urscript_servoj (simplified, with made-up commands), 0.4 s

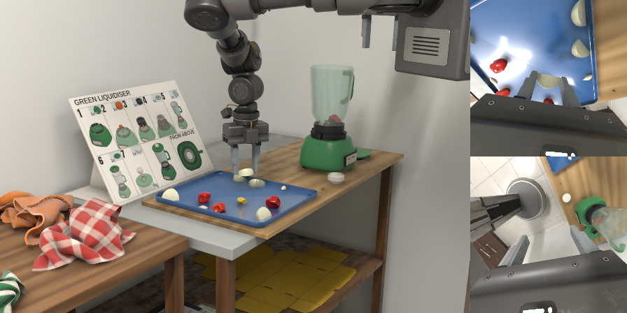R joints 128 -7 -97 120 -60 26 121, 320 41 405, 0 0 -100, 98 17 0, 82. L joints 85 46 -123 103 -54 -11 136, 452 356 87, 1 0 -100, -14 -99 0, 45. Torso joints 924. Camera -840 1143 534, 83 -49 -26, -50 -86 1
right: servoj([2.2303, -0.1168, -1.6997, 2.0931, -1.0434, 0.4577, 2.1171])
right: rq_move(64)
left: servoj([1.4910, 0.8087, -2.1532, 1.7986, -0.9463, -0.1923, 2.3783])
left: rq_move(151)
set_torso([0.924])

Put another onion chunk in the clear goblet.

right: servoj([2.2336, -0.1168, -1.6982, 2.0944, -1.0421, 0.4595, 2.1196])
left: servoj([1.6449, 0.6788, -2.0986, 1.9019, -1.0919, -0.0983, 2.5303])
left: rq_move(174)
